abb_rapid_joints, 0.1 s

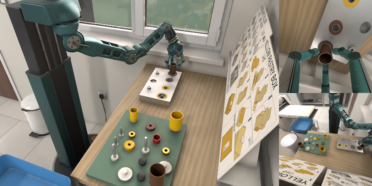R joints -55 55 67 -32 -96 -136, 458 445 104, 0 0 -100, -100 -1 0, 45, tips 0 -31 152, 26 15 153, -27 15 153. Torso joints 606. Base. Camera 793 -720 810, -35 71 -61, 90 44 -1
MoveAbsJ [-55.3,55.3,67.0,-31.7,-95.6,-136.3], vmax, fine, tool0;
g_MoveTo 44.8;
Set_thumb [0.0,-30.7,152.3];
Set_index [26.5,15.3,152.6];
Set_middle [-26.7,15.4,152.6];
Set_torso [605.9];
Set_base [0.0,0.0,0.0];

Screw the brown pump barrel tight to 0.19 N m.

MoveAbsJ [-52.5,51.6,75.5,-15.6,-89.9,-160.7], vmax, fine, tool0;
g_MoveTo 45.5;
Set_thumb [0.0,-30.8,152.3];
Set_index [26.6,15.2,152.5];
Set_middle [-27.0,15.4,152.5];
